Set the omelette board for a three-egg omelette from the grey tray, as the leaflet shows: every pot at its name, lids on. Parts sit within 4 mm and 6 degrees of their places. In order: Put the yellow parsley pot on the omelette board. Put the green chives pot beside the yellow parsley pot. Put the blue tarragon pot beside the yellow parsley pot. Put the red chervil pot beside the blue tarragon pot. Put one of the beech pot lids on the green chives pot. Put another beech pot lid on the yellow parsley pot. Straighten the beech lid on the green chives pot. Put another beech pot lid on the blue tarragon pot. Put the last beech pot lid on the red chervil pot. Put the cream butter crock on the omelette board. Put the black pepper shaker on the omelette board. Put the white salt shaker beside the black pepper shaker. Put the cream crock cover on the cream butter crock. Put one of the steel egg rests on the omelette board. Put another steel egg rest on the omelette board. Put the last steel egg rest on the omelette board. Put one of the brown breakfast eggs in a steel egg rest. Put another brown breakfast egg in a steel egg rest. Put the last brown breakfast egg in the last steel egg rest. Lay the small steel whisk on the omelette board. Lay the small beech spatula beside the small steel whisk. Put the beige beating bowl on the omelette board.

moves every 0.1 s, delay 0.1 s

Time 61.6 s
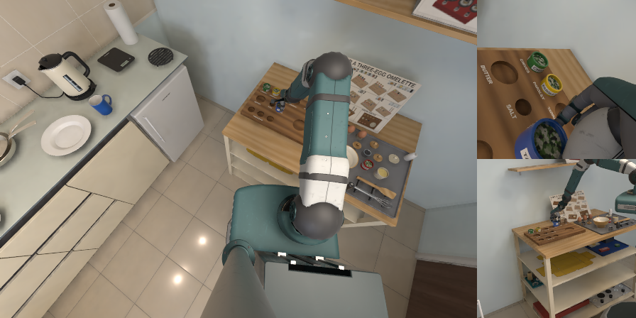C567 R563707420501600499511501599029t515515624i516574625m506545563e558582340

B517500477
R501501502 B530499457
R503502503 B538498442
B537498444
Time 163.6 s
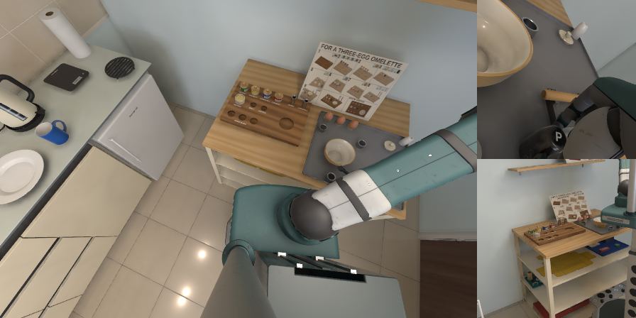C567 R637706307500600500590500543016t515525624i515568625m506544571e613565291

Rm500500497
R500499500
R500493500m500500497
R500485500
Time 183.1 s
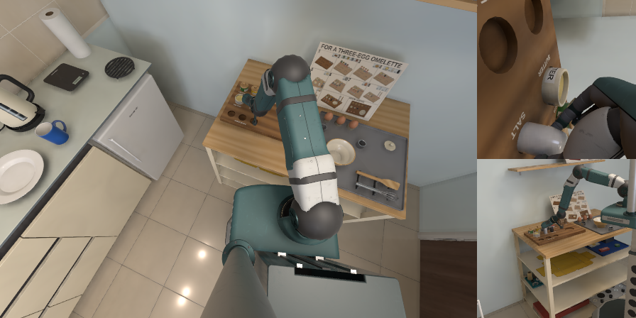C567 R523703424542571557419500559017t515524624i516566625m507545563e534584340

hold
hold
Rt502512497i501490497
Rt501505499i501495499
R500499500t500499500i500501500
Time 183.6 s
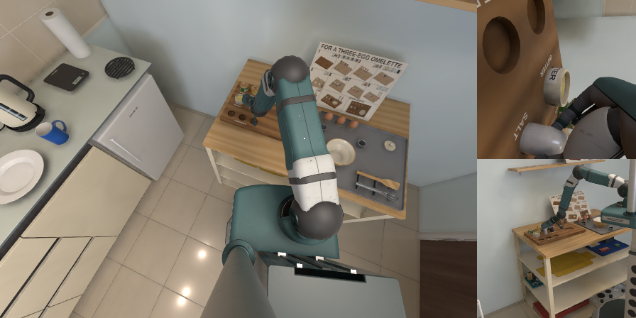C567 R523704424542571557419500559017t515524624i516566625m507545563e534585340

R500498500t500497500i500502500
R500498500t500496500i500504500
R500497500t500493500i500508500m500499504
R500493500t500495500m500499506
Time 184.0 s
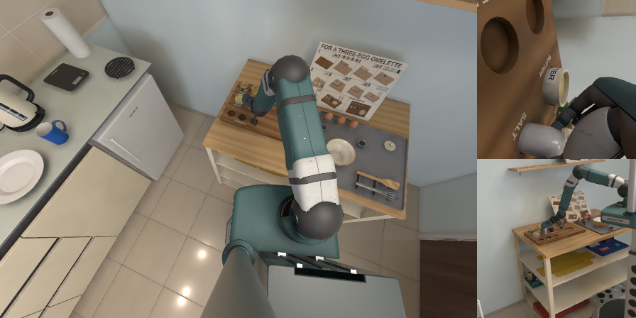C567 R523703424542571557419500559021t515521624i515569625m507545563e534584340

R501487500m500500506
R505476498500501501500i500502500m499500506
R511466496499503501500m499500505
R526468491498507503500m500500504
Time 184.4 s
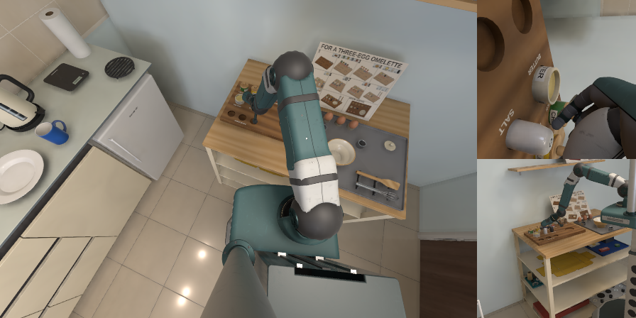C567 R524697423542571557420500559029t515516624i515576625m506544570e535579338

R541477487497511505500
R550490485497513506500t500501500m500500501
R553498484497515507500
R554502483496515507500
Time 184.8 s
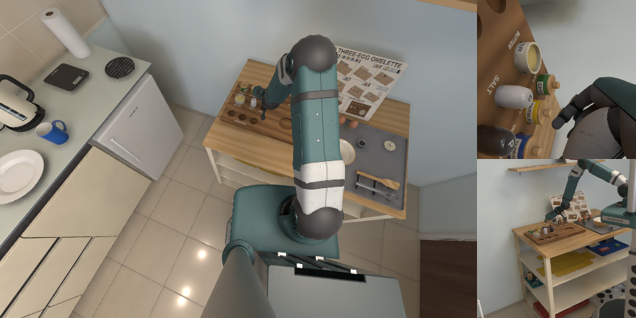C567 R539687418544575549429497570029t515516624i515577625m506544574e542568334

R555502482497516506500
R556503482497516506500
R555502483498516507500
R555502483498517507500
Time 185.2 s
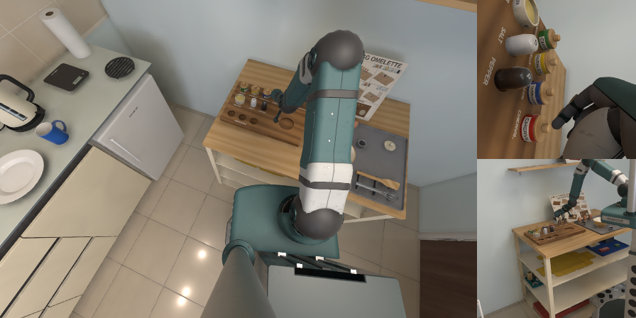C567 R561688411546582535447494585029t515517624i515577625m506544574e553565332

R556502482498517507500
R556502482498517506500
R555502482499517506500
R556502482499517506500
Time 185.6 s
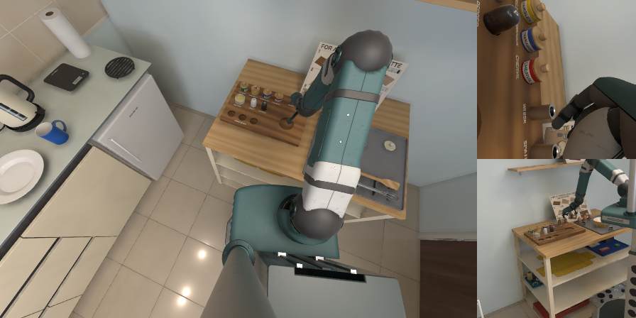C567 R581689404544587523467492594029t515517624i515577625m506544574e565564330

R556502482499517506500
R555502481499517506500
R555502481500517507500
R556502481500518506500
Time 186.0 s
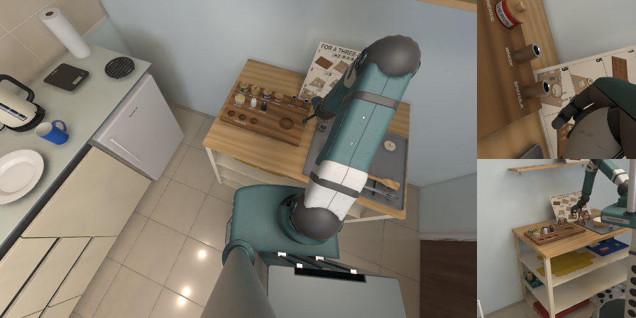C567 R606691395538592509496491600029t515517624i515577625m506544574e576564326

R556503481501517506500
R556502481501517506500
R555502481501517506500
R555502480501517506500
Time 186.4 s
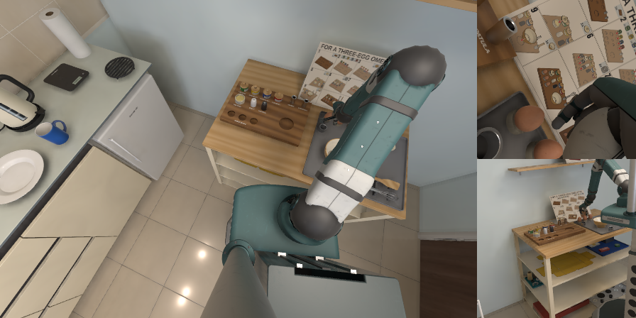C567 R629692387530595501523491597029t515517624i515577625m506544574e587566322

R555502480501517506500
R556502480502516506500
R555503480502516505500
R555502480502516505500
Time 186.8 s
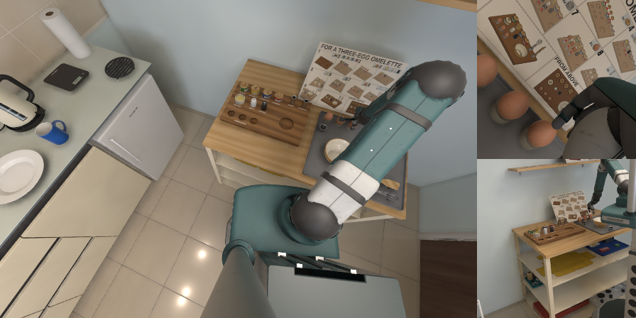C567 R652693379521598497547493588029t515517624i515577625m506544574e598570317

R555502479502516506500
R554502480502515505500
R554502480502515505500
R554503480503515505500
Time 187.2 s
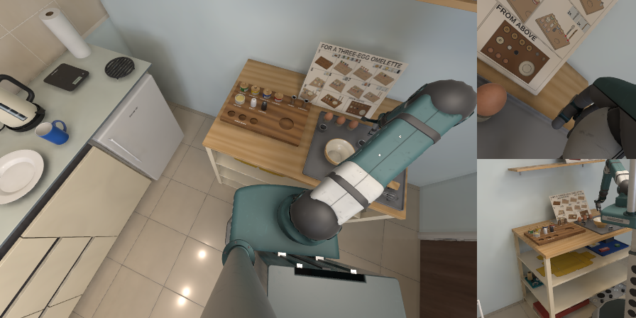C567 R675694371511599496566496575029t515517624i515577625m506544574e608577312

R554503479503514504500
R549502481503513504500
R542501484502511503500
R531501488502508502500
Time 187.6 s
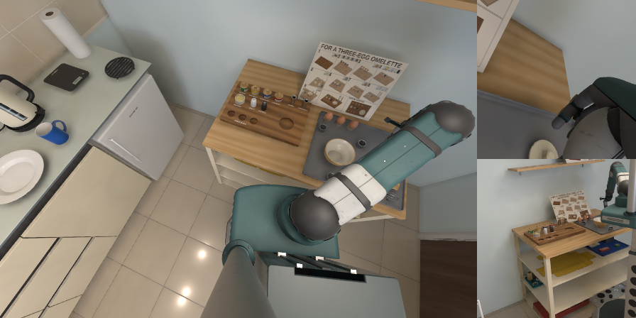C567 R696696364502600498581499559029t515517624i515577625m506544574e617588306

R520501491501505501500
R510500495
hold
hold
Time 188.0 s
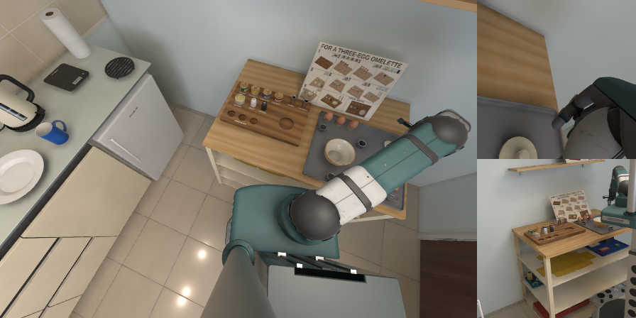C567 R706696360500600500585501552029t515517624i515577625m506544574e620594304

R500500500
R500501500t500505500i500496500
R500505500
R499510500i500496500
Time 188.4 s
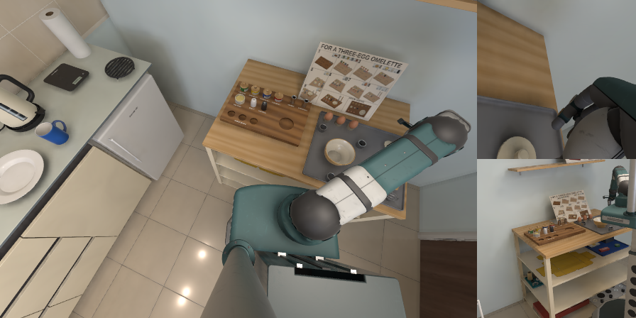C567 R706696360500600500585500552027t515518624i515576625m506544574e620595304

R499517501t500501500i499500500
R499523501t500504499i500496499m500500499
R499523500t500502500i500497500m500500501
R499519499t500503500i500496500m501500500
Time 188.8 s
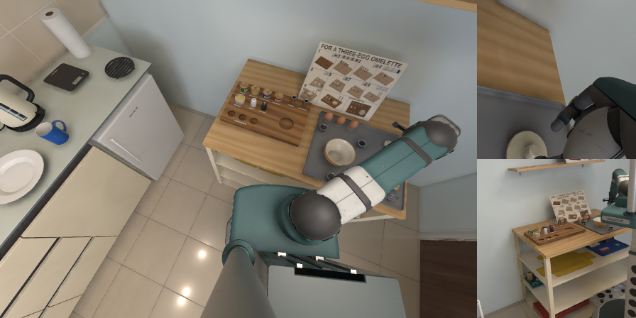C567 R706704360500600499585500552020t515523624i515572625m506544573e621600305

R500513500t500500501i500500501m500500501
R500509500t500504500i500497500m500500499
R499505500t500499500i500501500m499500500
R500502500
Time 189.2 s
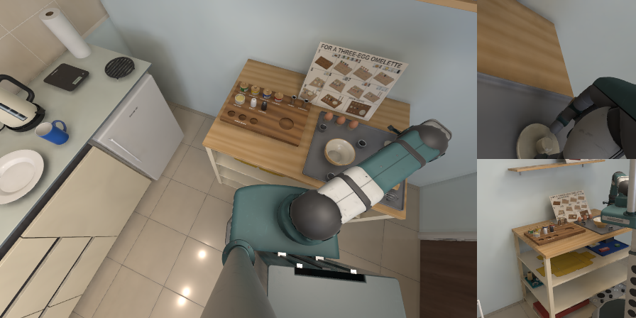C567 R706709360500600500585500552017t515524624i515570625m506544574e622605305

R500500500i500501500m500500501
hold
Rt500505500i500496500
hold
Ri500496500
